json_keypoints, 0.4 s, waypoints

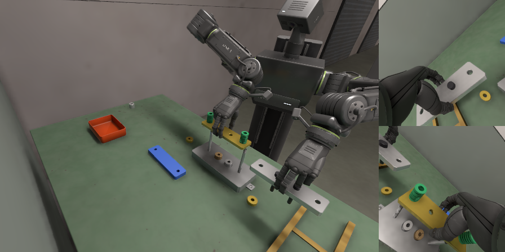R 527 -89 1007, -1 -1 -100, 95 -30 0, 43, tips 14 11 105, 21 67 105, 6 67 106, -9 35 47, -18 35 43. L 646 121 1009, 0 0 -100, -95 30 0, 43, tips 12 -11 105, 21 -67 106, 6 -67 105, -8 -36 47, -18 -35 42. Camera 1062 68 1368, -74 -40 -54, -51 86 7
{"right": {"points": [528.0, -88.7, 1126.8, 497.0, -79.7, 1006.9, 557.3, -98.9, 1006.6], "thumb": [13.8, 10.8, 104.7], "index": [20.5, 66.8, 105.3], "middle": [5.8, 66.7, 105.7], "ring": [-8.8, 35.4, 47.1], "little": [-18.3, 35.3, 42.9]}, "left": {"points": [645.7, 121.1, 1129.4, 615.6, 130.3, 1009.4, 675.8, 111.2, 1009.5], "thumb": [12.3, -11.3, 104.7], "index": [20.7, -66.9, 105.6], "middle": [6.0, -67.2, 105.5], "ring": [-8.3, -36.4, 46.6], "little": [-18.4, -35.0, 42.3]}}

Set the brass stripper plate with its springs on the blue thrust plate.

{"right": {"points": [603.6, -228.1, 1070.2, 580.4, -220.8, 950.2, 626.2, -236.3, 950.2], "thumb": [15.8, 41.8, 96.6], "index": [18.7, 48.9, 101.5], "middle": [4.5, 49.2, 100.4], "ring": [-8.9, 35.6, 47.0], "little": [-18.0, 35.3, 42.8]}, "left": {"points": [644.7, 119.8, 1133.0, 621.8, 126.9, 1013.0, 667.8, 112.4, 1013.0], "thumb": [15.9, -46.4, 93.6], "index": [18.1, -47.6, 102.1], "middle": [5.1, -49.7, 100.1], "ring": [-8.4, -36.1, 46.8], "little": [-18.0, -34.6, 42.7]}}
